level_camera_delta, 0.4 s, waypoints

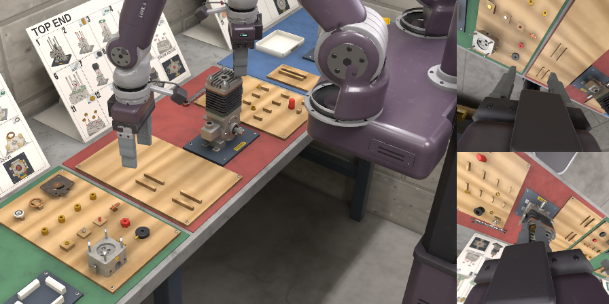R 39 708 1280, 0 100 0, 9 0 -100, 14. L -166 737 999, 0 100 0, 26 0 96, 68. Base. Camera 1771, 1 59 80, 100 -2 0

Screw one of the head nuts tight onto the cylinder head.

R500500499500511500486 L501500500500500500500 B500500500
